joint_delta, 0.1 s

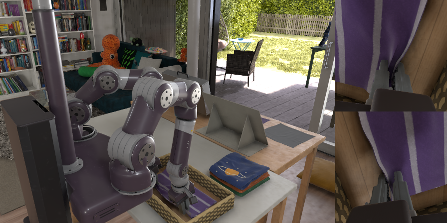R joints -12 36 55 104 2 -26 -79, 319 -136 827, 20 3 -98, 98 -1 20, 12. L joints -25 48 34 112 5 -26 -70, 325 75 827, 18 -5 -98, -98 1 -18, 12. Torso joints 801. Base. Camera -283 -761 1602, 59 71 -38, 77 -64 0

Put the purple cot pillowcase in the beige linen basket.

R492501493501518519489505 L483503490499551523466506 B500500500
